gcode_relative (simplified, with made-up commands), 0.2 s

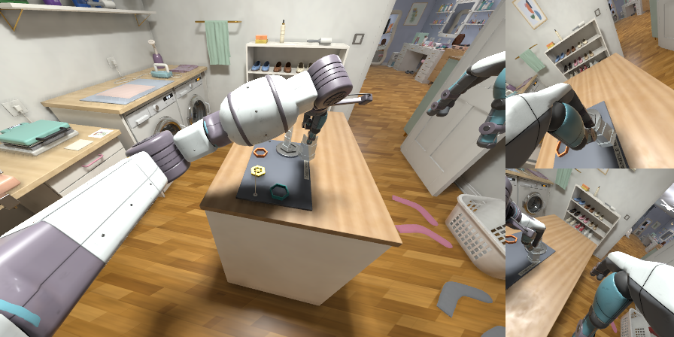R 647 -377 305, 0 0 -100, 100 0 0, 119, tips 21 -14 152, 30 130 154, 6 130 155. L 802 -105 150, 6 -3 -100, -100 -8 -5, 0, tips 21 -44 153, 26 -61 154, 9 -55 79. Camera 238 13 471, 74 12 -66, 16 -99 0

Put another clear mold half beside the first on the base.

T2 G91 G1 X16.3 Y1.0 Z0.0 A-0.1 B0.2 C13.7 S0.0
T2 M100 (index) 0.0 -1.2 0.6
